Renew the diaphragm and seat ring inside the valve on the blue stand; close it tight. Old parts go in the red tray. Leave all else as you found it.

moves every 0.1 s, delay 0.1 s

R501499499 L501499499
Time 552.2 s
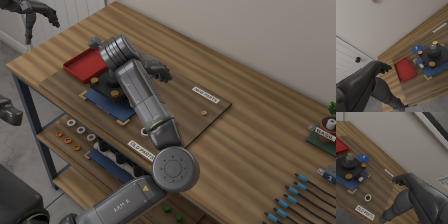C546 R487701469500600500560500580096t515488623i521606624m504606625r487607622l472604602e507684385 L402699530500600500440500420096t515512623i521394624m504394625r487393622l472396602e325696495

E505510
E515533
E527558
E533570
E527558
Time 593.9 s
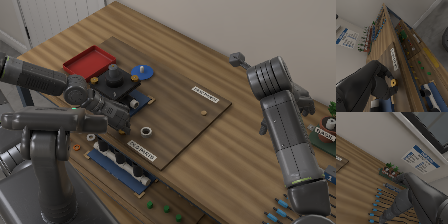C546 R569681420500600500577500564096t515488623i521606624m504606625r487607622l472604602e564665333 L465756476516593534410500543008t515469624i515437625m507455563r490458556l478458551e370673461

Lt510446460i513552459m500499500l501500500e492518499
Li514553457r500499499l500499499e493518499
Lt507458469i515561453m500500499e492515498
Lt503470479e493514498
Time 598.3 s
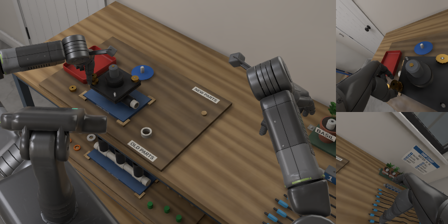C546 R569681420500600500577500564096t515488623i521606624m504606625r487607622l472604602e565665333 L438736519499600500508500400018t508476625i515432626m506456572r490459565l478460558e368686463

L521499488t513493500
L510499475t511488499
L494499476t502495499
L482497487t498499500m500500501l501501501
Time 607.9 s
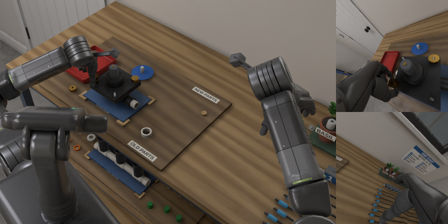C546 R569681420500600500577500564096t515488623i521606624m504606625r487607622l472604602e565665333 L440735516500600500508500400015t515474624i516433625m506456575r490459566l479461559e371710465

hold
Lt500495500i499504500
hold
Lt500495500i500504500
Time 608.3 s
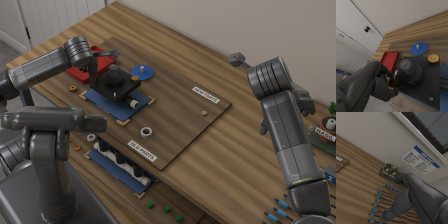C546 R569681420500600500577500564096t515488623i521606624m504606625r487607622l472604602e565665333 L440735516500600500508500400013t515473624i515434625m506456575r490459566l479461559e371710465

Lt500501500i500505500
Li500502500
Lt501494499i501504499m500500499r500500499
Lt501486497i501508497m500500497r500500497l500500498
Lt502482495i502512496
L501498498500497500500t502484495m500500497r500500497l501500497
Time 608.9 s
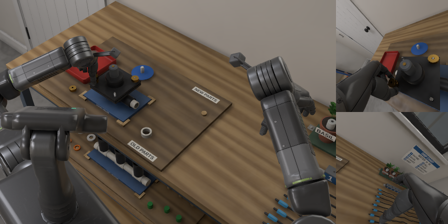C546 R569681420500600500577500564096t515488623i521606624m504606625r487607622l472604602e565665333 L440735516500600500508500400010t515471625i515437625m506456573r490459565l479461559e371710465

L501498499500492500500i502513496m500500497r500500497
L500498500500488500500m500500497r500500497l501499497e497451504
L499498500500484500500m500500497r500500497e499420502
L499497499500481500500t502485496m500500497r500500497l500500498e509415501
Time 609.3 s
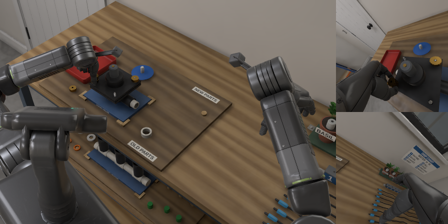C546 R569681420500600500577500564096t515488623i521606624m504606625r487607622l472604602e565665333 L441735516500600500517500401009t515470624i515437625m506456570r490460561l479461555e371702466

L502497498500480500500t500484496m500500497l500500498
L502497499500479499500m500500497r500499497
L501493499500483499500
L501486499m500500497l500499499
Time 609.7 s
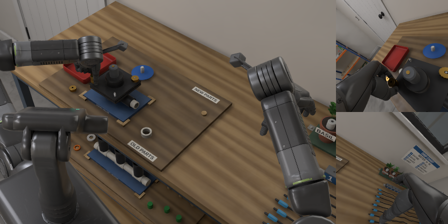C546 R569681420500600500577500564096t515488623i521606624m504606625r487607622l472604602e565665333 L440734516500600500542500409009t515470624i515438625m506456566r491459558l479460553e376676467

L495483501500499500500
L485486506500504500500m500499498r499499499l500499499
L478494510500507500500
L478501511501508500500e480563498
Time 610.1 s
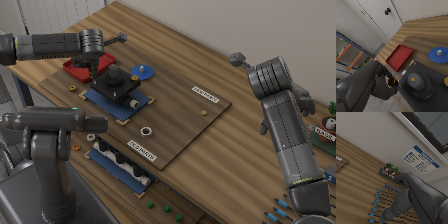C546 R569681420500600500577500564096t515488623i521606624m504606625r487607622l472604602e565665333 L437729517501600500547500412009t515470624i515437625m507455563r490458556l479459551e373679466

L481506510501507501500e490587500
L484508508500506501500
L482509508500505501500
L477511511500507501500
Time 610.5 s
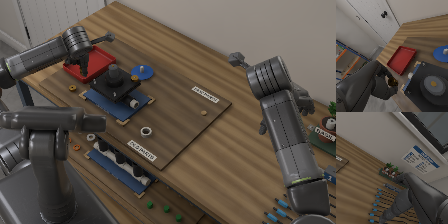C546 R569681420500600500577500564096t515488623i521606624m504606625r487607622l472604602e565665333 L431731521501600500539500408009t515470624i515437625m507455562r490458556l478459551e371704465

L466518516500511500500
L457526521500514500500
L454531523501515500500
L459532521501514501500
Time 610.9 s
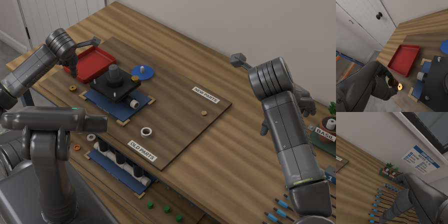C546 R569681420500600500577500564096t515488623i521606624m504606625r487607622l472604602e565665333 L418739528501600499526499403009t515470624i515437625m507455562r490458556l478459551e369724458

L468532517501512501500
L478529511501509501500
L490522505
L498514501
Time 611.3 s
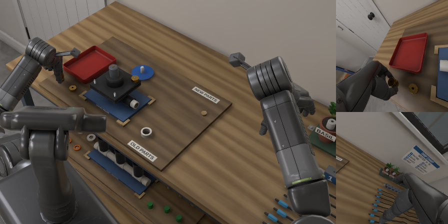C546 R569681420500600500577500564096t515488623i521606624m504606625r487607622l472604602e565665333 L404752535500600499509499400009t515470624i515437625m507455562r490458556l478459551e367734450

hold
hold
hold
hold
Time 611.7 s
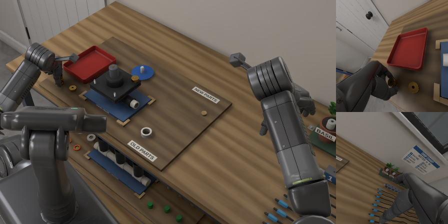C546 R569681420500600500577500564096t515488623i521606624m504606625r487607622l472604602e565665333 L404756536500600500508500400009t515470624i515437625m507455562r490458556l478459551e367735448

L500499499t501492498i501507498
L500499499500499500500t500499500i500501500
Lt500501500i500499500
Lt500502500i500499500
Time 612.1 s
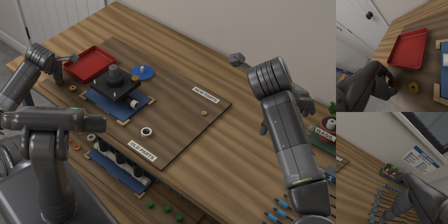C546 R569681420500600500577500564096t515488623i521606624m504606625r487607622l472604602e565665333 L404756536500600500509500400011t515471625i515436625m507455562r490458556l478459551e367735448

Lt500502500i500498500
L500497499t500502500i500498500
L501491499t500505500i500495500m500500502r500501502l500501502
L503481498t500504500m500502507r500502506l500502505
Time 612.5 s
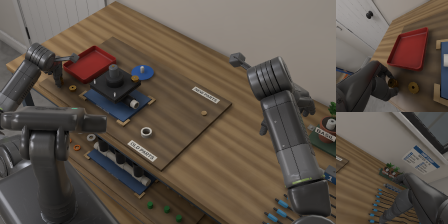C546 R569681420500600500577500564096t515488623i521606624m504606625r487607622l472604602e565665333 L404756536500600500509500400015t514474625i515434625m507455562r490458556l478459551e367735449

L512469496500500502500m500501508r500501506e499482513
L523459493500500504500m500501507r500500503e500471521
L537455491500500506500t501500500m500500502r500500502l501500502
L544457489499500507500m500500502r500501503
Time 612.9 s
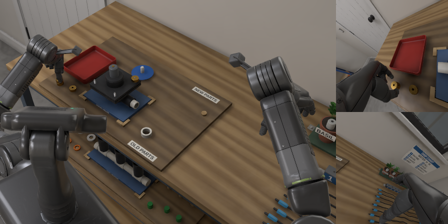C546 R569681420500600500577500564096t515488623i521606624m504606625r487607622l472604602e565665333 L408745535498600500509500400019t514477625i515430625m507457570r490459562l478461556e367729453

L545462488499500507500m500500502l501500502
L542468489499501506500r500500502
L539472489500500506500m500500502r500499502l500500502
L539472489500500506500e520399511
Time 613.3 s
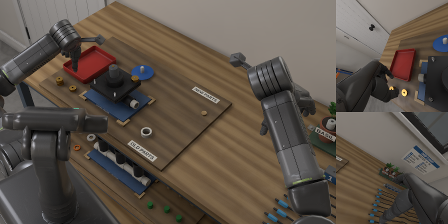C546 R569681420500600500577500564096t515488623i521606624m504606625r487607622l472604602e565665333 L427730530487599499509500400019t515477625i515430625m507457573r490460565l479461558e370695466

L542473488499500506500e534413508
L552475486499501506500e549430509
L557476486499500507500
L561480485499501507500
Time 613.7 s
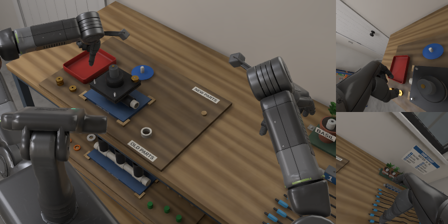C546 R569681420500600500577500564096t515488623i521606624m504606625r487607622l472604602e565665333 L444719526477597499509501400019t515477625i515430625m507457574r490459566l479461560e388664469

L562486484499501507500
L559500484499501507500
L552515486500500507500
L536528490500500506500
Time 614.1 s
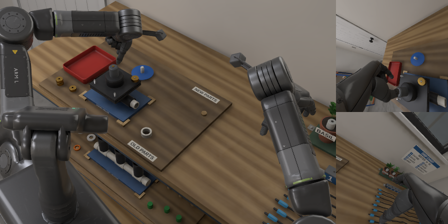C546 R569681420500600500577500564096t515488623i521606624m504606625r487607622l472604602e565665333 L468717520467594497508500400019t515477625i515430625m507457574r490459566l479461560e415653470

L520531494
L506523497500500501500
hold
hold
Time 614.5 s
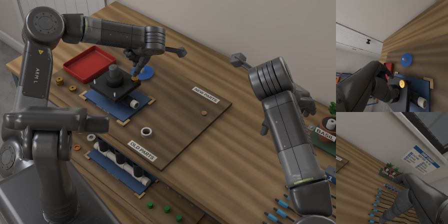C546 R569681420500600500577500564096t515488623i521606624m504606625r487607622l472604602e565665333 L475727518463593497509500400019t515477625i515430625m507457574r490459566l479461560e424656471

hold
hold
L495508498t500498500i500501500
L489517498t501491498i501508498m500500499r500500499l500500499
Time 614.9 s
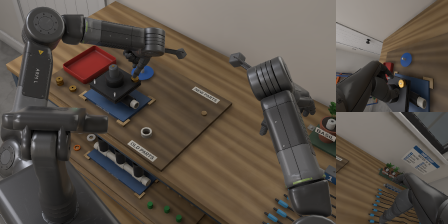C546 R569681420500600500577500564096t515488623i521606624m504606625r487607622l472604602e565665333 L475727518463593497508500400019t515477625i515430625m507457574r490459566l479461560e423656472

L489522498t500498500i500502500m500499500r500501500l501500500
L494517500t500492498i500507498r500500499l500500499
L495510506t499503501i499498501r500500501l501500500
L494503511
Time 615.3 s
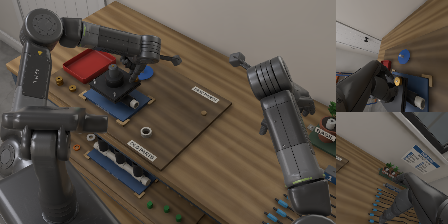C546 R569681420500600500577500564096t515488623i521606624m504606625r487607622l472604602e565665333 L471735518463593497508500400010t515470624i515436624m507456574r490460566l479461559e422659473

L503499509l500500501
L516498503
L525498502
L528497502t507498500r500500499
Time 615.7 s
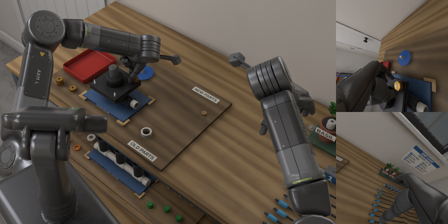C546 R569681420500600500577500564096t515488623i521606624m504606625r487607622l472604602e565665333 L473736522462593497509500400020t508479625i515433625m507456574r490460567l478461560e426660473

L521497488t510492499
L510498474t508488498e500500500
L493498475t501496499e483505504
L480497488t498500500
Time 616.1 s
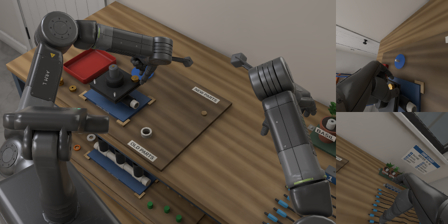C546 R570681420500600500577500564096t515488623i521606624m504606625r487607622l472604602e565665333 L480736518462593497508500400015t517474624i515432626m507456574r490460566l478461560e430660473

L474498494
L472499495
L480499508i500508498
L491499524i501509498
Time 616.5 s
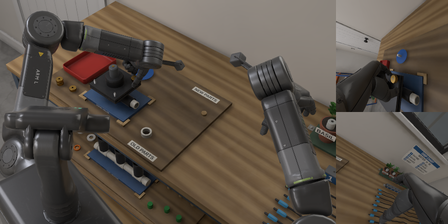C546 R569681420500600500577500564096t515488623i521606624m504606625r487607622l472604602e565665333 L471736515463593497508500400017t515474624i515429626m507456574r490460566l478461560e418661474

L508499523i500502500
L519499510
L526498503i500499500
L526497502t506496500i500499500
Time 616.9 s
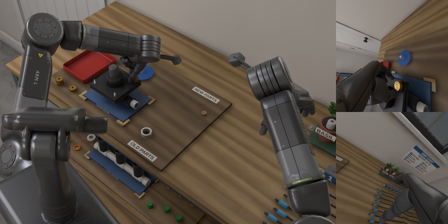C546 R569681420500600500577500564096t515488623i521606624m504606625r487607622l472604602e565665333 L473736522462593496509500400021t509480624i515433625m507456574r490460566l478461560e424662475

L520497488t509490500
L508499474t507488499
L493498475t502496499
L480497487t499500500
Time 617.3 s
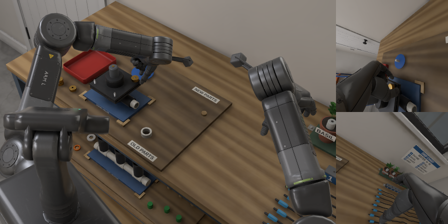C546 R570681420500600500577500564096t515488623i521606624m504606625r487607622l472604602e565665333 L480736516463593497508500400014t517473624i515432625m507456574r490460566l478461560e427661474

L474498494t498502500
L473500495
L480499508t499501500i499509499
L492498524i500509499
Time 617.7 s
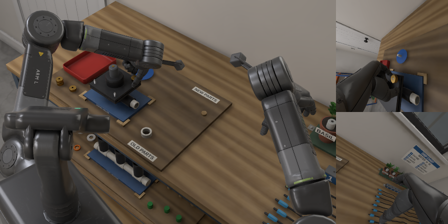C546 R569681420500600500577500564096t515488623i521606624m504606625r487607622l472604602e565665333 L471736515463593497508500400017t516474624i515429626m507456574r490460566l478461560e418660474

L507499523i500502500
L519500510
L526499503
L527497502i500499500
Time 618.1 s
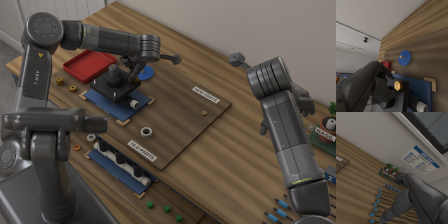C546 R569681420500600500577500564096t515488623i521606624m504606625r487607622l472604602e565665333 L472736522462593496509500400019t509478624i515433625m507456574r490460566l478461560e422662474

L520497489t509491500
L508498474t507488499
L492498475t502496500e487496500
L480497487t499500500
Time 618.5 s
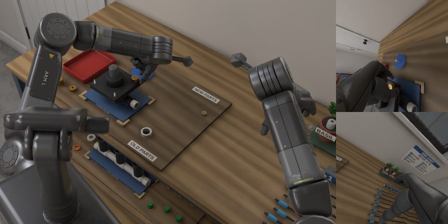C546 R570681420500600500577500564096t515488623i521606624m504606625r487607622l472604602e565665333 L480736516463593497508500400014t517473624i515432625m507456574r490460566l478461560e427660474

L474498494t498502500
L473500495
L480500508t499501500i499509499
L492498524i500509499
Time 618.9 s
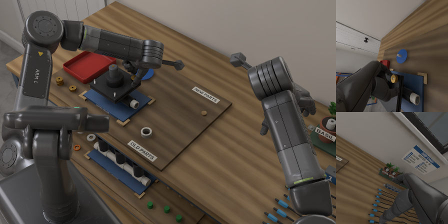C546 R569681420500600500577500564096t515488623i521606624m504606625r487607622l472604602e565665333 L472735515463593497508501400018t516474624i515426626m507456574r490460566l478461560e420660474

L507498523i500502500
L520499510
L526499503
L527498502t506496500i500499500
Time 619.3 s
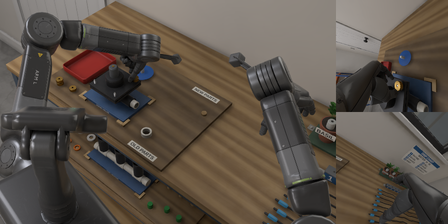C546 R569681420500600500577500564096t515488623i521606624m504606625r487607622l472604602e565665333 L473736522462593496509500400021t508480625i515433626m507456574r490460566l478461560e425662475

L519497489t509491500
L508498474t506488499
L492498475t501496499
L480498487t499500500
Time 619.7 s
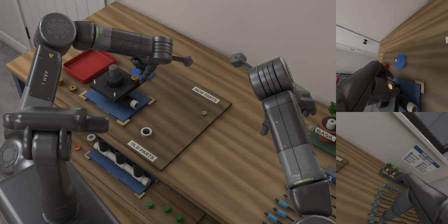C546 R570681420500600500577500564096t515488623i521606624m504606625r487607622l472604602e565665333 L480736518463593497508500400015t516474625i515432626m507456574r490460566l478461560e429661474

L474499494
L473500492
L481500492t499501500i499509499
Li500510498
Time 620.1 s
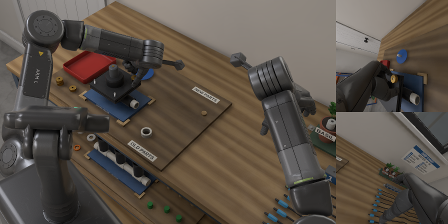C546 R569681420500600500577500564096t515488623i521606624m504606625r487607622l472604602e565665333 L471735514463593497508500400017t516474625i515428626m507456574r490460566l478461560e418660474

L500498498i500503499
Li500499500
hold
L499499508
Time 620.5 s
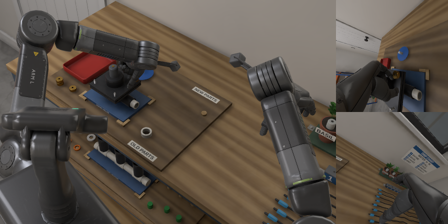C546 R569681420500600500577500564096t515488623i521606624m504606625r487607622l472604602e565665333 L470735513463593497509500400015t515474625i515433625m507456574r490460566l478461560e418660474

L497498523
L502498527
L512498516
L522499505
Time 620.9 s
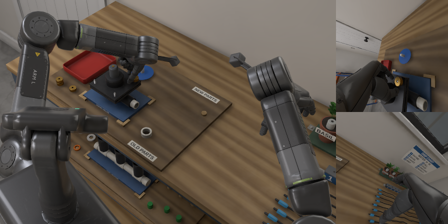C546 R569681420500600500577500564096t515488623i521606624m504606625r487607622l472604602e565665333 L471735521463593497509500400017t514475625i515432625m507456574r490460566l478461560e421661474

L527498504
L524497496t508493499
L515497480t509488499
L500499472t504491499e494497499
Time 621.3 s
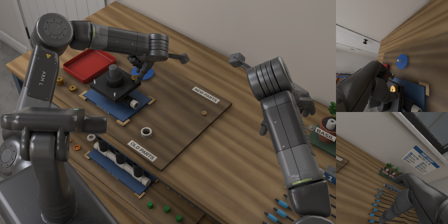C546 R569681420500600500577500564096t515488623i521606624m504606625r487607622l472604602e565665333 L479735522463593497508500400021t513480625i515432625m507456574r490460566l478461560e428662474

L486498481t500499500
L476498492t498501500
L473498494t498502500
L475499500i499506499
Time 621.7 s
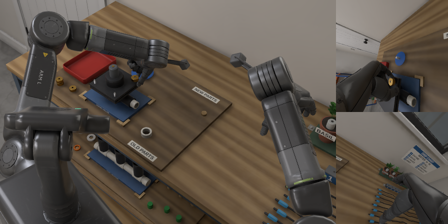C546 R569681420500600500577500564096t515488623i521606624m504606625r487607622l472604602e565665333 L475735515463593498508501400018t516473624i515425626m507456574r490460566l478461560e421660474

L485499517i500509499
L500498525
L514500517i500501500
L524499505
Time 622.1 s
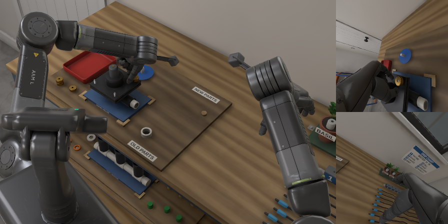C546 R569681420500600500577500564096t515488623i521606624m504606625r487607622l472604602e565665333 L471735521463593497509500400015t514475624i515433625m507456574r490460566l478461560e421662475

L527498504i500499500
L523497496t508494500
L514498480t509488499
L500499472t504492499
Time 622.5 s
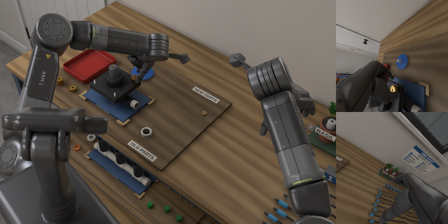C546 R569681420500600500577500564096t515488623i521606624m504606625r487607622l472604602e565665333 L480735521463593497508500400018t515477625i515432625m507456574r490460566l478461560e429662474

L486498481t500499500
L476498492t498501500
L473499494
L475499501t499501500i499506499
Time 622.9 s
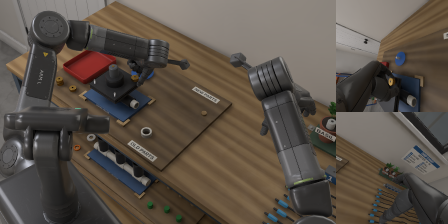C546 R569681420500600500577500564096t515488623i521606624m504606625r487607622l472604602e565665333 L477735515463593498508501400017t516473624i516427626m507456574r490460566l478461560e424660474

L485498518i500510499
L500498525
L514500515i500501500
L523499505i500499500
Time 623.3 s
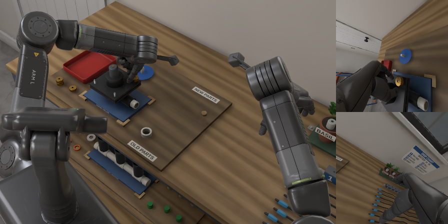C546 R569681420500600500577500564096t515488623i521606624m504606625r487607622l472604602e565665333 L470735520463593497509500400015t515474624i515434625m507456574r490460566l478461560e419661474

L527498504
L522498497t506493500i500499500
L512499480t505489499
L499499472t502495500
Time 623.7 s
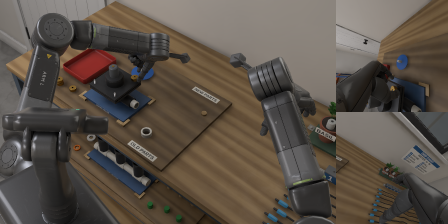C546 R569681420500600500577500564096t515488623i521606624m504606625r487607622l472604602e565665333 L479735522463593497508500400018t515477625i515433625m507456574r490460566l478461560e428662474

L486497481t499500500
L477498492
L474499493
L477501498i500507499e479504503
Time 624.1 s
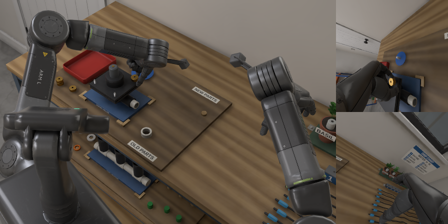C546 R569681420500600500577500564096t515488623i521606624m504606625r487607622l472604602e565665333 L476734515463593498508501400018t515473624i515426626m507456574r490460566l478461560e424659473

L487499513i501509499
L500498519
L511499510i500501500
L515499499i500499500
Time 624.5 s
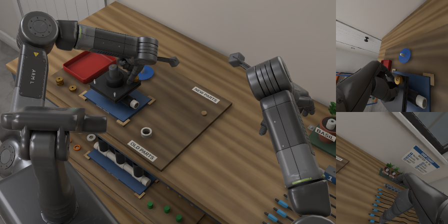C546 R569681420500600500577500564096t515488623i521606624m504606625r487607622l472604602e565665333 L471735519463593497509500400014t515474624i515434625m507456574r490460566l478461560e420661474

L512498495
L506498496i500499500
hold
hold
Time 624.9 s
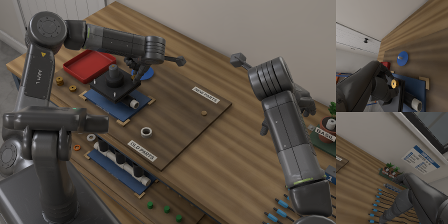C546 R569681420500600500577500564096t515488623i521606624m504606625r487607622l472604602e565665333 L475735518463593497508500400015t515474625i515433625m507456574r490460566l478461560e423661474

hold
hold
Lt501497500i500502500
Lt501494500i500504500
Li500504500
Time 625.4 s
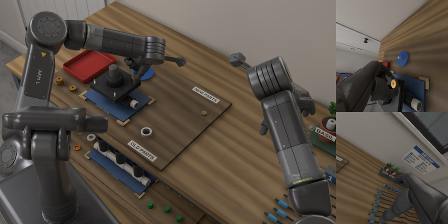C546 R569681420500600500577500564096t515488623i521606624m504606625r487607622l472604602e565665333 L475735519463593497508500400015t515474624i515433625m507456574r490460566l478461560e423661474

Lt500500499i500504500
Lt500497499i500501500
Lt501492498i501506498m500500499r500500499l501500499
Lt501486497i502511497m500500497r500500497l501500497
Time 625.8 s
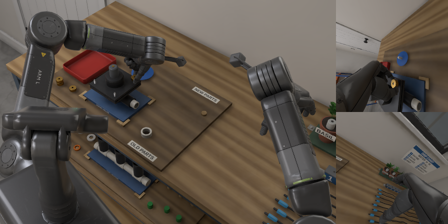C546 R569681420500600500577500564096t515488623i521606624m504606625r487607622l472604602e565665333 L475735518463593497508500400012t515472624i515436626m507456574r490460566l478461560e423661474

Lt501484496i502513496
L500498498500499500500m500500497r500500497l501500497
L500498499500492500500m500500497r500500497l501500497
L499498500500485500500m500500497
